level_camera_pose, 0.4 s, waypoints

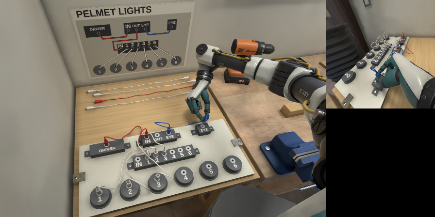R 178 586 489, 33 65 -69, -89 -4 -46, 2, tips 15 34 124, 16 57 126, 7 45 66, -10 42 59, -22 40 54. Base. Camera 677, 3 74 67, 100 -4 0
R544646372533565431411496454002t500500500i500500500m500500500r500500500l500500500 B500500500

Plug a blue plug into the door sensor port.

R545651372533565431411496454001t501506498i501494498r500500499
